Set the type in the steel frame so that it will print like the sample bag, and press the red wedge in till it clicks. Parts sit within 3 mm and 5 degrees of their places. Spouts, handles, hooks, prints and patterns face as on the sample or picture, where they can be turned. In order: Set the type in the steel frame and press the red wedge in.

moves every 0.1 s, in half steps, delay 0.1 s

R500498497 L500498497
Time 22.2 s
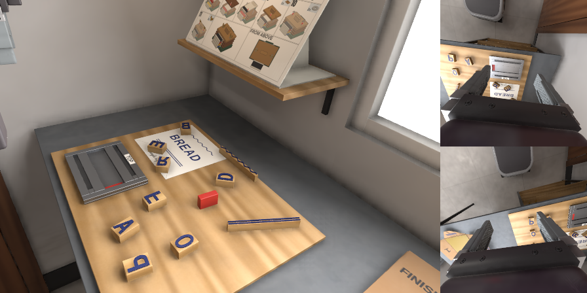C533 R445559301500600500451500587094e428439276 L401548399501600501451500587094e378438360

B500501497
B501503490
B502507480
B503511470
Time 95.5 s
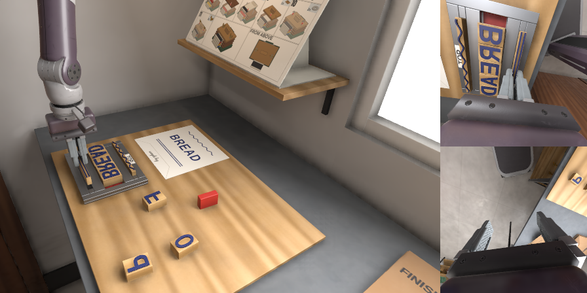C533 R445559267500600500542500591094e415439267 L421616405500600500416500446009e423489411

L498514499
L498512499
hold
L500500500
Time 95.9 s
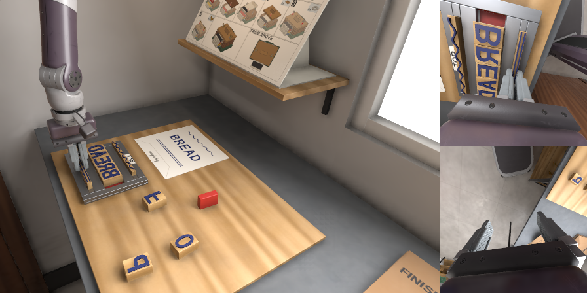C533 R445559267500600500542500591094e415439267 L421619405500600500416500446009e423492412

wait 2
L500498498500500500500
hold
L500502498
L498506500
L498506500500500500514
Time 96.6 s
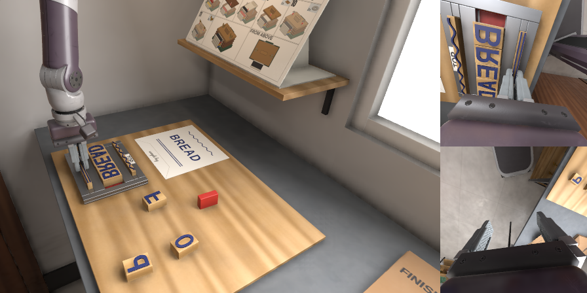C533 R445559267500600500542500591094e415439267 L421619405500600500416500446009e423493412

hold
L500500498
hold
hold
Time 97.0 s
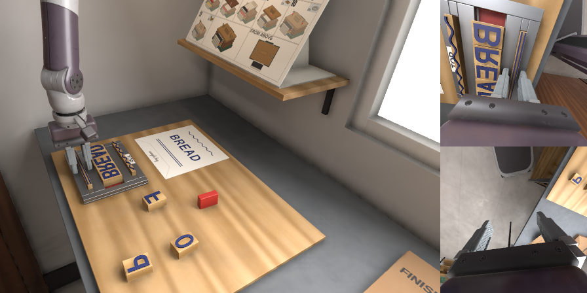C533 R445559267500600500542500591094e415439267 L421620406500600500416500446023e423494412

hold
L498484499
L501470498500500500503
L521460493
L544460485500502500509
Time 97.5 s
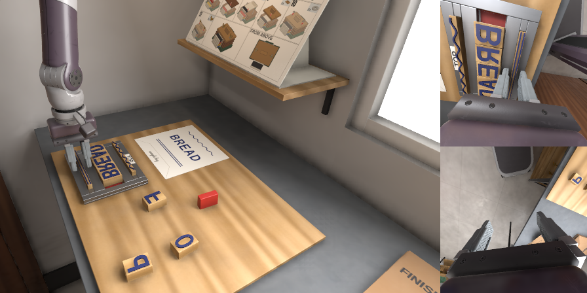C533 R445559267500600500542500591094e415439267 L421617405500600500416500446023e423491411

L575472477
L599486468500502500506
L611496465
L615500464500500498506
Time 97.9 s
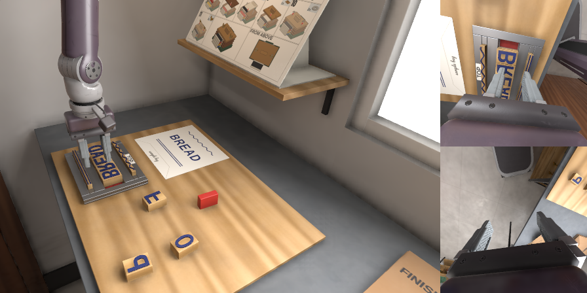C533 R445559267500600500542500591094e415439267 L437611401499600500415499447038e439485403

L614500463500502498500
Re498500500 L615498464500502498506e585502445
L615498464e580504451
Re500498500 L615500464500502500506e553510441
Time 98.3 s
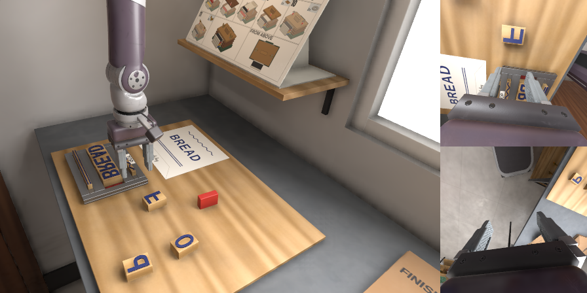C533 R445559267500600500542500591094e415439267 L462611393499600500415500448050e458485390

L615500466
L613498467501502498503
L607500465
L595500467500502498503
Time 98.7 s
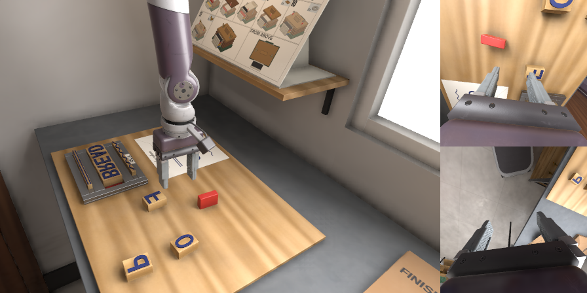C533 R445559267500600500542500591094e415439267 L487611386499600501414499449059e469487378

L569500478
L542500487
L519500493
hold
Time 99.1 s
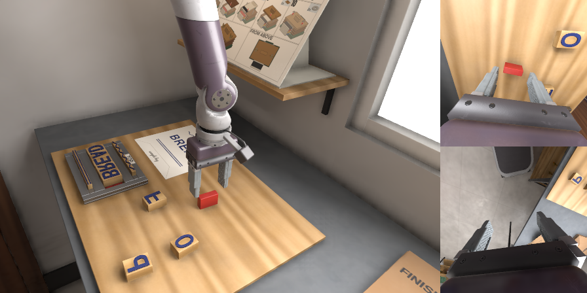C533 R445559267500600500542500591094e415439267 L502612380499600500414499449062e474492372

hold
hold
L496506499500504500500
L495516497500506500500
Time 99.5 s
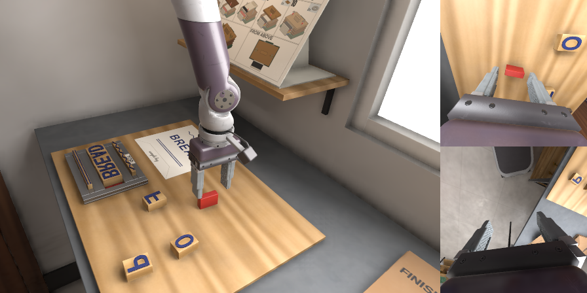C533 R445559267500600500542500591094e415439267 L503612380500600500414500450062e474492372

L495522497500506500500
L493522498500504500500
L493520498
L498516499500502498500
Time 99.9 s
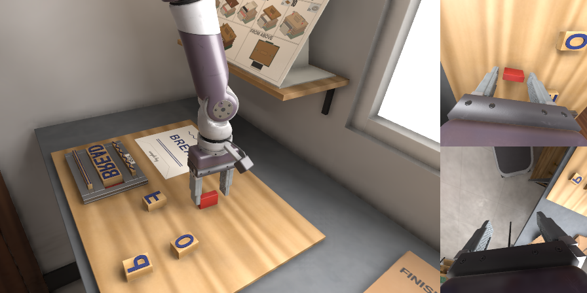C533 R445559267500600500542500591094e415439267 L502617380499600500412499453062e475496372

hold
L498500499
hold
L498498499500500500471
hold
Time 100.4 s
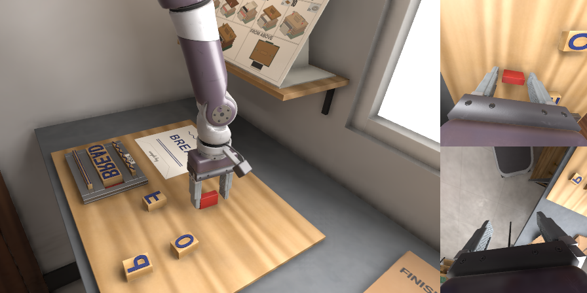C533 R445559267500600500542500591094e415439267 L503619380500600500411500454062e475498372

hold
hold
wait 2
L498482499
L494464500
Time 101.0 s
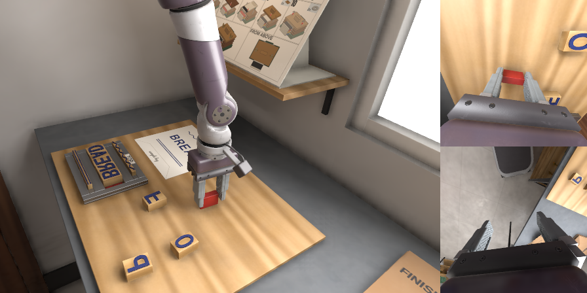C533 R445559267500600500542500591094e415439267 L503619380500600500411500454045e475498372

L480448503500498500500
L461442508
L425456515500496500500
L394474523500496502500
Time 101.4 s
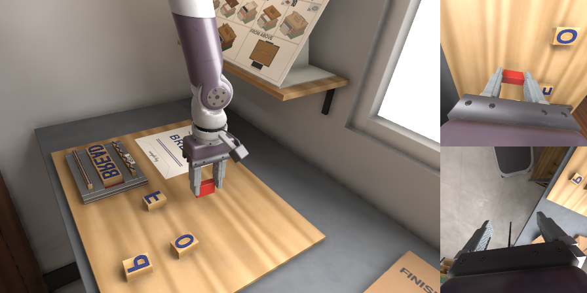C533 R445559267500600500542500591094e415439267 L499609381500600500412500453045e472488372

L378490525500496502500
L374496524500494502500e449484542
Re500500500 L370498525500494500500e444490549
Re500500498 L374498524500494500500e447494559
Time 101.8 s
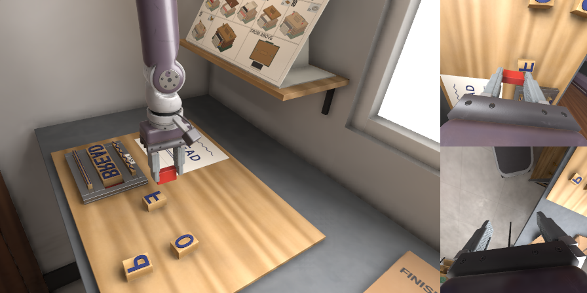C533 R445559267500600500542500591094e415439267 L475607386500600500414500450045e463481380

L384504523e445504558
L396512522500496502500e444514556
L427520513e465524542
L462524506500498502500
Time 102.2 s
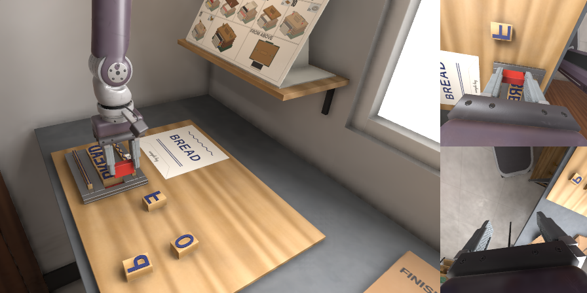C533 R445559267500600500542500591094e415439267 L450608391501600500415500447045e451481393

L485516500
L496504499
hold
hold
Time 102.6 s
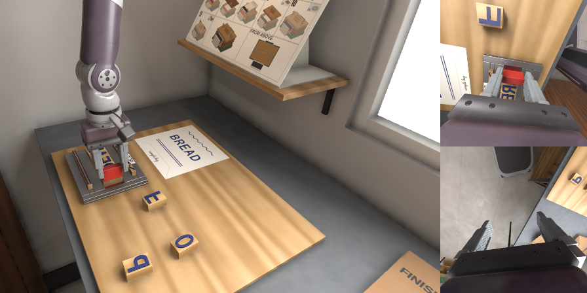C533 R445559267500600500542500591094e415439267 L445611392500600500416500446045e449485396

L500502498
L501506498
L500510498
L500510498
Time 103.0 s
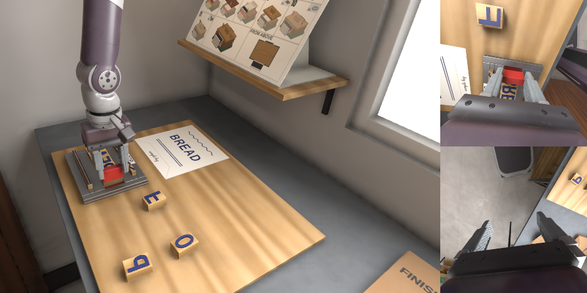C533 R445559267500600500542500591094e415439267 L446612392500600500416500446045e450486396

L498512499
L498512499
L498512499
L498510500
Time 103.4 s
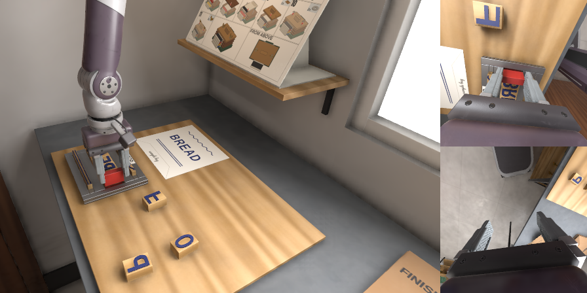C533 R445559267500600500542500591094e415439267 L446615392500600500416500446045e450489396

L498506500
hold
hold
hold
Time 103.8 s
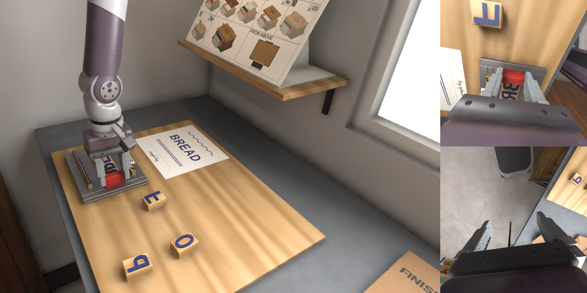C533 R445559267500600500542500591094e415439267 L446617392500600500416500446045e450491397

L498502499
L498508499
hold
hold
L498506500
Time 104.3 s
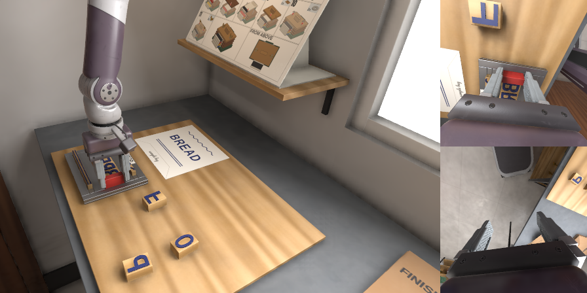C533 R445559267500600500542500591094e415439267 L446618392500600500416500446045e451492397

L498510500
L498512500
L498516500
hold
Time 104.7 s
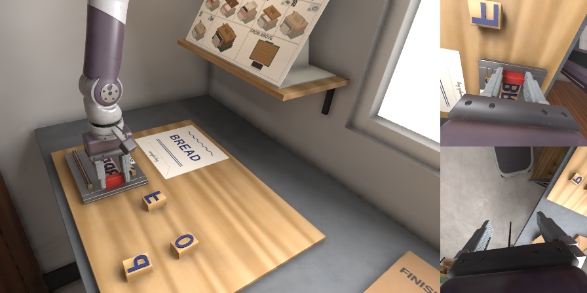C533 R445559267500600500542500591094e415439267 L446618392500600500416500446045e451492397

hold
L498506500
L498500500
L498496500
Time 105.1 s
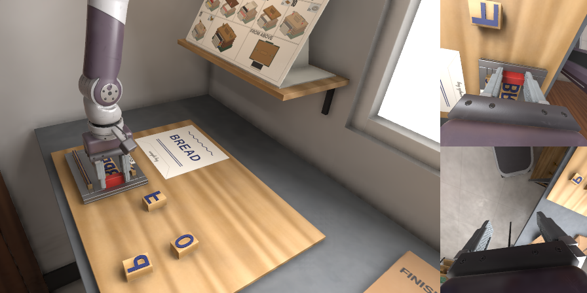C533 R445559267500600500542500591094e415439267 L446618392500600500416500446045e451492397

hold
hold
hold
L498498500
